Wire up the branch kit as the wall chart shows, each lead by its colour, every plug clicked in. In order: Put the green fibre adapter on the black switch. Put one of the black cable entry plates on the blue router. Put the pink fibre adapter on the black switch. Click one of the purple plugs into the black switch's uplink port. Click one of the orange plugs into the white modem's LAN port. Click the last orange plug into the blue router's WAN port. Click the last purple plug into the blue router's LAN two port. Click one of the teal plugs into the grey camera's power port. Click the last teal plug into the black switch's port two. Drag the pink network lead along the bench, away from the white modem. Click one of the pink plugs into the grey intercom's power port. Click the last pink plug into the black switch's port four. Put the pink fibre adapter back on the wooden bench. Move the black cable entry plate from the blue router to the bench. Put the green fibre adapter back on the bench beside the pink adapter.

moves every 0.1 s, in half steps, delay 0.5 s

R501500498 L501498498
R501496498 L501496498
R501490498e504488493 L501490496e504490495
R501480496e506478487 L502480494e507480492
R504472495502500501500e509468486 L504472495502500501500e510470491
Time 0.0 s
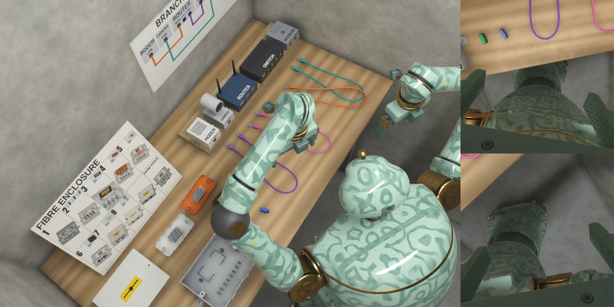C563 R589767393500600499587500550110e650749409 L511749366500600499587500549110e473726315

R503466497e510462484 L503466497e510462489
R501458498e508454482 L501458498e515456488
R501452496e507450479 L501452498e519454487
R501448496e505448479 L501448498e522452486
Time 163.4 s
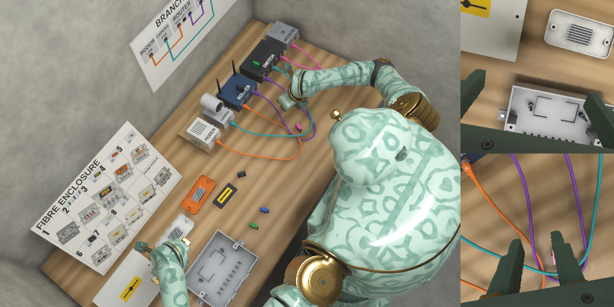C563 R511797438480594527580500561031e586773445 L423794304480597515559500581110e459729229

R419492553501482501500e429476486
R434492543501486501500
R453494531503490503500
R478496517
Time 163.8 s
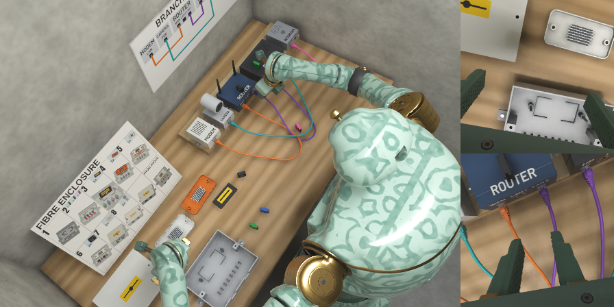C563 R491795451476594523570500572031e570777440 L423794304479597515559500581110e459729229

hold
R501500501
hold
hold
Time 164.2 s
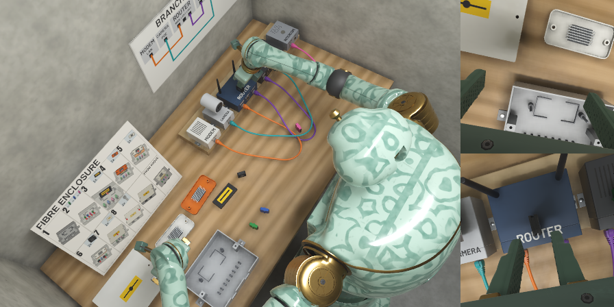C563 R474793462473594519560501580031e554772437 L423794304480597515559500581110e459729229

hold
R501516499501494499500
R500534497501490499500
R500544497500492500500
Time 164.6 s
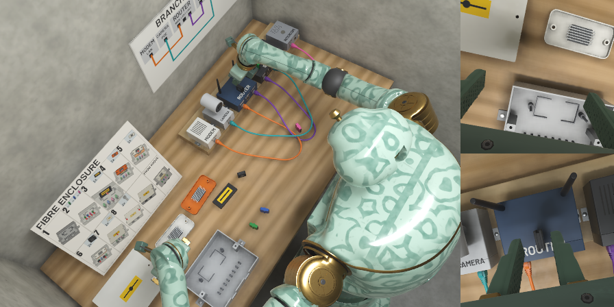C563 R471793464471594520558501581031e552770437 L423794304480597515559500581110e459729229

R501546499500496500500
R501540499500498500500
R500532500
R500518500
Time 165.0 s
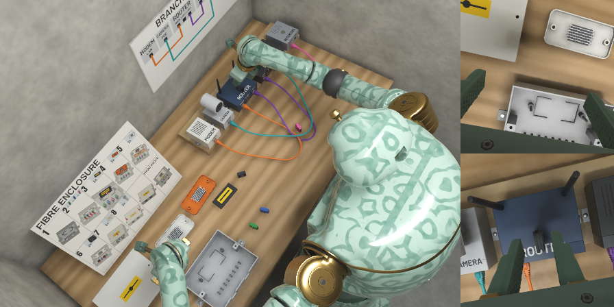C563 R471796464471594520556500583031e552771437 L423794304480597515559500581110e459729229

hold
hold
R501498499500500500477
hold
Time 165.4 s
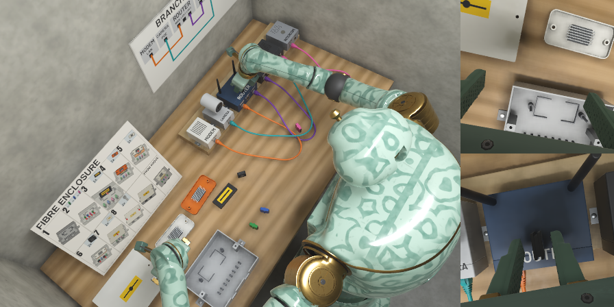C563 R471805464471594518553500585031e554775436 L423794304480597515559500581110e459729229

hold
hold
hold
R501500501500500500497
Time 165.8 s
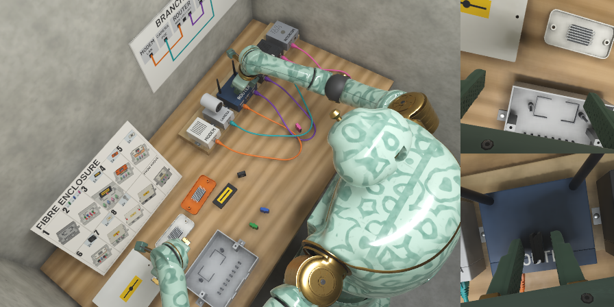C563 R471806464471594519553500585028e555775435 L423794304480597515559500581110e459729229

hold
hold
hold
R502482496
R505462490500498500500
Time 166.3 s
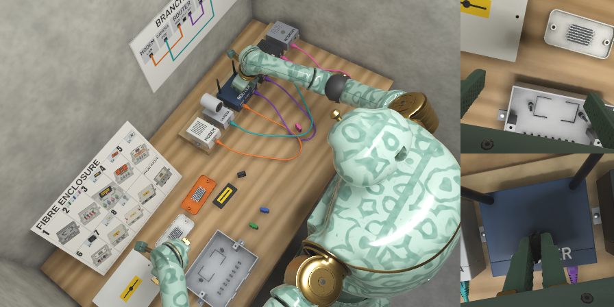C563 R471806464471594518553500585010e555775435 L423794304480597515559500581110e459729229

R517452474500492500500
R528454453500484500500
R539472433500476500500
R549492419499468499500
R552506414499464499500
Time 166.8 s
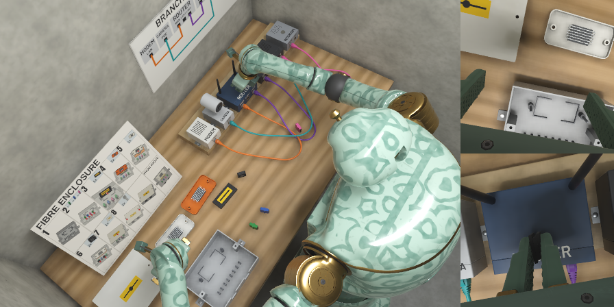C563 R471804463471594518553500585010e555775435 L423794304480597515559500581110e459729229

R550514412499464499500
R549522414499464499500e549530492
R549530416499464499500e548532484
R549536419499464499500e548532482
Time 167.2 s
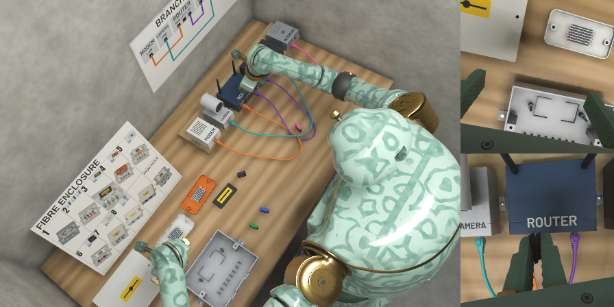C563 R478796452468594515541500591010e559776437 L423794304480597515559500581110e459729229

R548538422499464499500e547530480
R546540422499464499500e544530477
R544544426499466499500e543532473
R533556447499476499500
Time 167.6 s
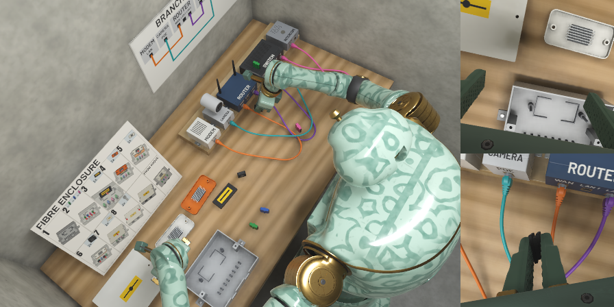C563 R489800434466594506515499599010e571782437 L423794304480597515559500581110e459729229

R519566470500486500500
R508564488
R503554497
R500538500e511514477
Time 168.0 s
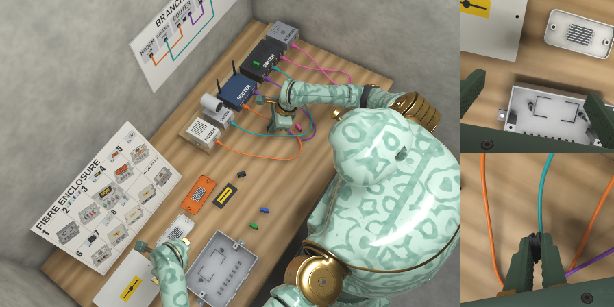C563 R499808417466594497489499599010e581789432 L423794304480597515559500581110e459729229

R500524500e507510483
R501510499e503504492
R501502499
hold
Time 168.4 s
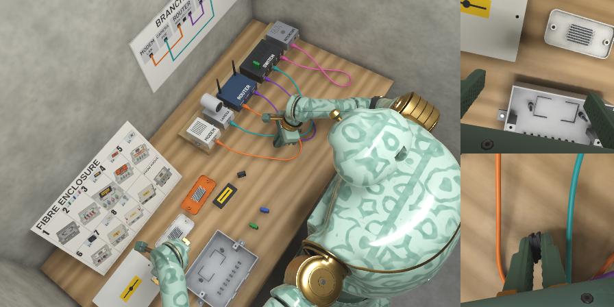C563 R503822411466594493480499598010e588795425 L423794304480597515559500581110e459729229

hold
R500502500
R500502500500500500515
hold
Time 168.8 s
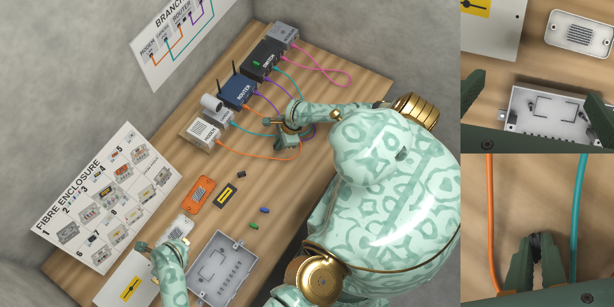C563 R503827411466594494480499598010e590797422 L423794304480597515559500581110e459729229

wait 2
R501496501
R501480501
R500458500
R500438500
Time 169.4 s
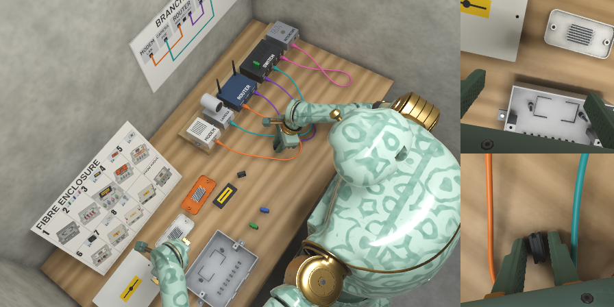C563 R502827411466594493480500598025e590797421 L423794304480597515559500581110e459729229

R500422500
R500418500
R498420504499502499500e467458548
R494428529499510499500e473456545
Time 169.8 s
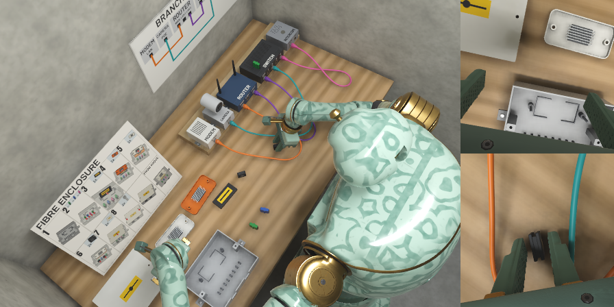C563 R503824411466594494480499598025e590797422 L423794304480597515559500581110e459729229

R488444556500516500503
R484466581499524501500
R482484597499528501500
R480494601500530500500e494490508
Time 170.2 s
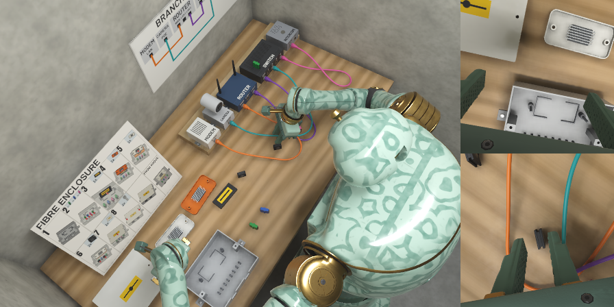C563 R502807412466594494480499598025e584790431 L423794304480597515559500581110e459729229

R480496601501530499503e486492505
R481494602500532500500e483490505
R481494602501532501500
R481494602503532500500
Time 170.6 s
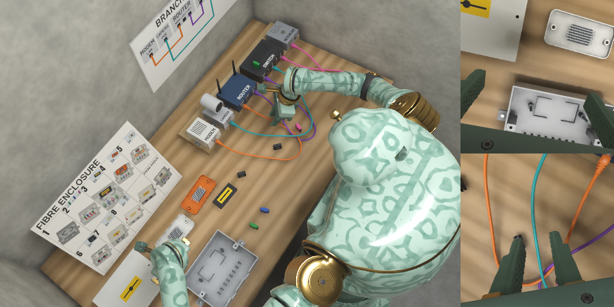C563 R500797425465594498495500600028e581782439 L423794304480597515559500581110e459729229

R480494601503530500503
R480494601501530501500
R481494602501532501500
R481494599503530500500
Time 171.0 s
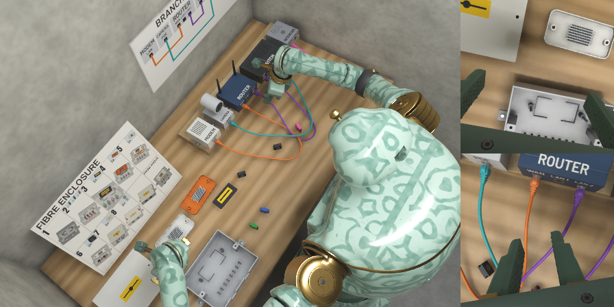C563 R495796447466594505518501598031e578779441 L423794304480597515559500581110e459729229

R483496593503528500500
R487496573503522500500
R491496550503516500503
R496498525
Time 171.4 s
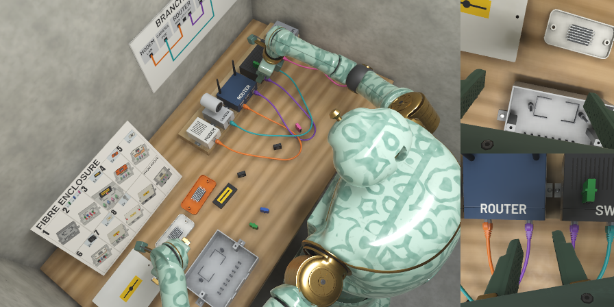C563 R491795470468594513540501592034e572775443 L423794304480597515559500581110e459729229

hold
hold
hold
hold
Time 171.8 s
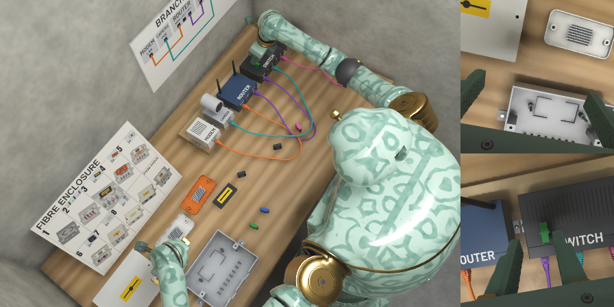C563 R487793487471594518556501583034e563768444 L423794304480597515559500581110e459729229

hold
R500516500
R497534500
R497542500
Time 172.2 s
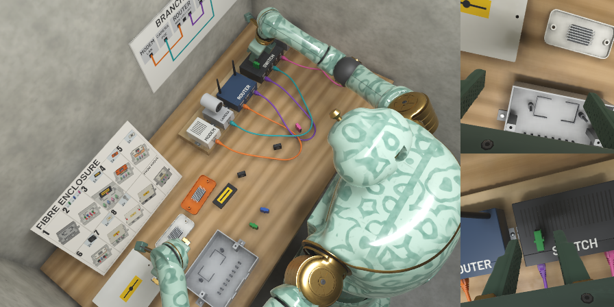C563 R487793489472594520558500582037e562767444 L423794304480597515559500581110e459729229

R499542499500498500500
R500538497
R500532500
R500518500
hold
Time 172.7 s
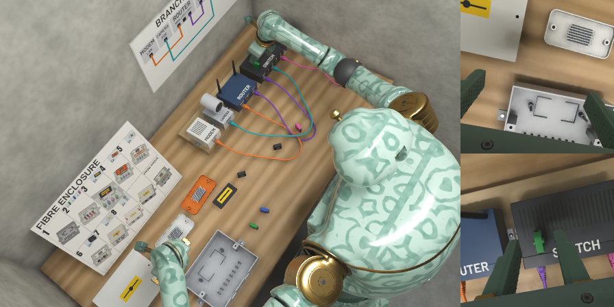C563 R487797490472594520558500582037e562768444 L423794304480597515559500581110e459729229

R501498499
R503498500500500500473
hold
hold
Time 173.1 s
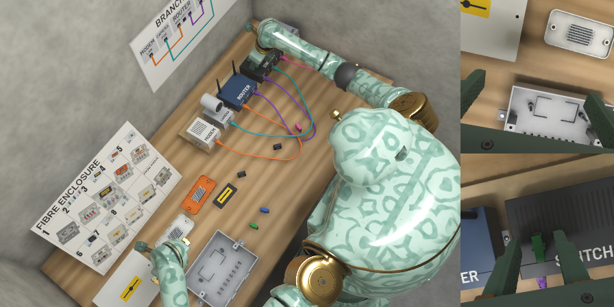C563 R486806490472594520557500582037e563771442 L423794304480597515559500581110e459729229

R500498500500500500495
hold
hold
hold
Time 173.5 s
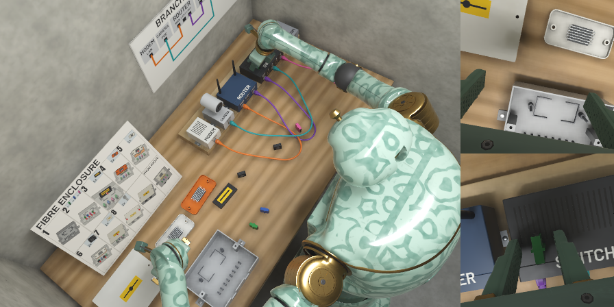C563 R487806489472594520557500582035e563771442 L423794304480597515559500581110e459729229

hold
R503480497
R506462492
R515452478500492500500
R526456463500480500500e528510504
R535472452500472500500
R539492444497466500500
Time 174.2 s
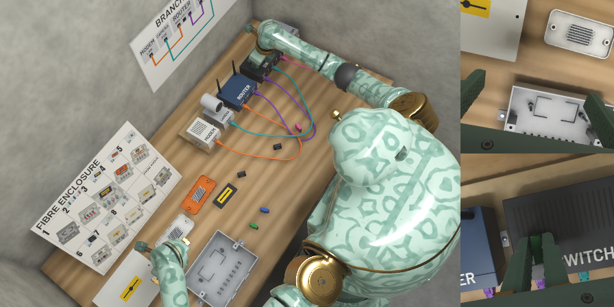C563 R486806490472594520557500582013e563771442 L423794304480597515559500581110e459729229

R542504442499462499500
R543510440499462499500
R540514440499464499500
R539518441499462499500
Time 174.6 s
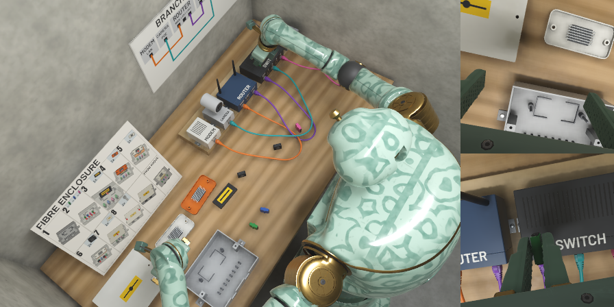C563 R490797485470594518551499586013e566772443 L423794304480597515559500581110e459729229

R539524444497462500500e546520489
R540528446497462500500e545522484
R539532444499462499500
R537532446499462499500
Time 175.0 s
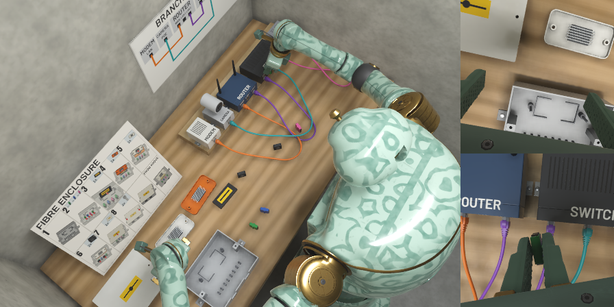C563 R498797473466594510527499596013e579776443 L423794304480597515559500581110e459729229

R539534447499462499500
R538538450500464500500e540520475
R528552462500474500500e526530466
R515566478500486500500e514536461
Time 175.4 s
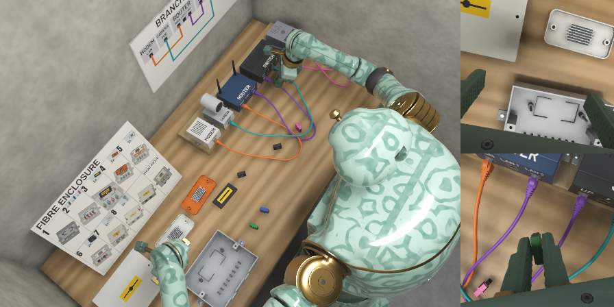C563 R506802461465594500499500600013e589780441 L423794304480597515559500581110e459729229

R506564492500494500500e505532466
R503554497e500526470
R501538499e497518479
R501524499
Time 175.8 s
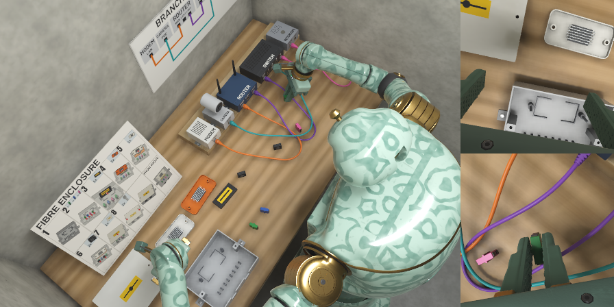C563 R515809449467594491472500596013e599783437 L423794304480597515559500581110e459729229

R500512500
R500504500
hold
hold
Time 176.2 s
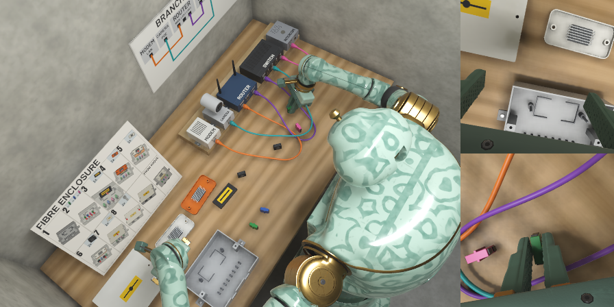C563 R517823446467594488465500594013e601790429 L423794304480597515559500581110e459729229

R500500500
R500502500499500499515
hold
hold
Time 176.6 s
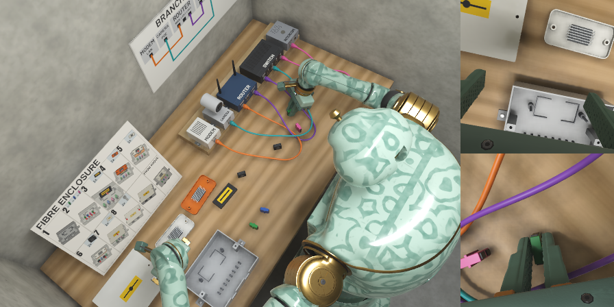C563 R517826446467594488465500594013e601792427 L423794304480597515559500581110e459729229

hold
R500496500
R500478500
R500456500
R501432499
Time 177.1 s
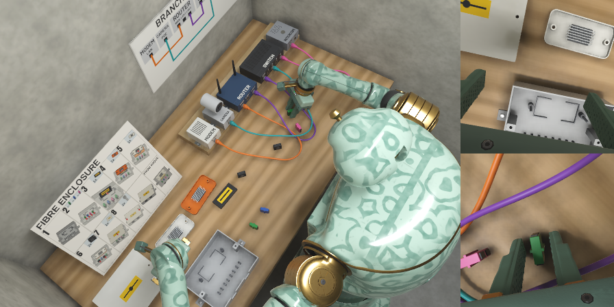C563 R517827446468594488465500594028e600792428 L423794304480597515559500581110e459729229

R504420502500502500503e502462538
R517420517500506503500e513460536
R534428532500510503504e534456532
R555450550498516504500e553460517
R570468564497522505504e565470501
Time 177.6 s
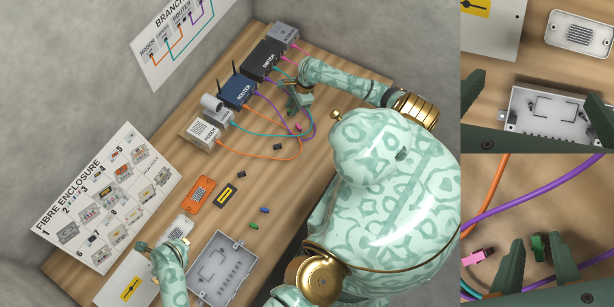C563 R516822446468594488465500594028e601790430 L423794304480597515559500581110e459729229

R577478568497524505500e564478491
R577478571500524506504e557482486
R575480570501524504500e548486484
R570482564500522503500e538490485
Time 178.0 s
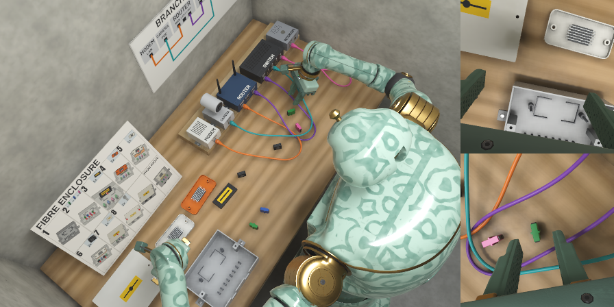C563 R520805450466594490469499595035e604781438 L423794304480597515559500581110e459729229

R556486551500518503500
R539490538500512503500
R520496520500506500500
R508500506501502499503
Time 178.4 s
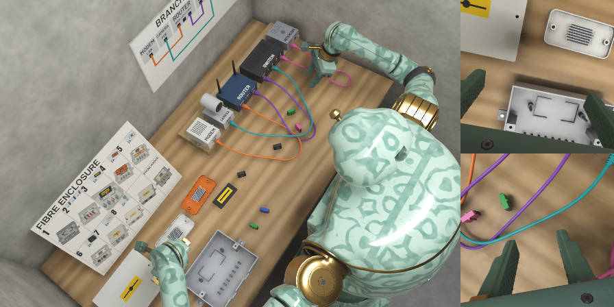C563 R536799465460592494486500599043e618775437 L423794304480597515559500581110e459729229

hold
hold
hold
hold
